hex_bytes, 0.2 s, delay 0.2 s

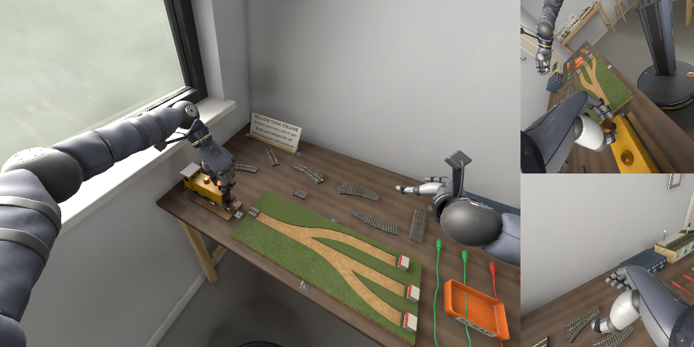R 402 421 367, -19 64 74, 97 0 25, 75, tips 15 2 124, 21 92 125, 4 92 125, -12 93 122, -28 94 107. L -122 495 433, 1 100 0, -80 1 60, 21, tips 15 -29 125, 24 -65 125, 6 -65 125, -10 -40 66, -22 -39 59. Base. Camera 613, 0 72 70, 100 0 0

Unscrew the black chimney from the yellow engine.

80080080080080080035D8008008008008008008008008008008008008008008007F480380080E7F7896E348038167F680082B80180082C801800800800800800800800800800
